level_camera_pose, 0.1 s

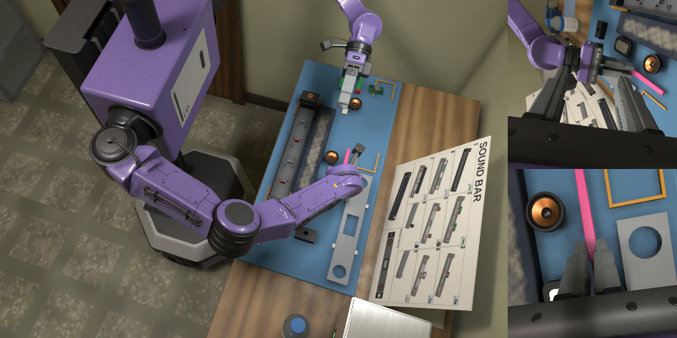R 226 1128 510, 15 88 46, 95 0 -32, 11. L 216 954 652, -28 43 -86, 13 90 41, 54. Base. Camera 1160, -2 90 43, 100 2 0
R557782377515588546595500468011 L554738413472543414513590541054 B500500500

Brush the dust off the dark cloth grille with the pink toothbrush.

R552773376516586549595500469000 L547740406471538412512592536030
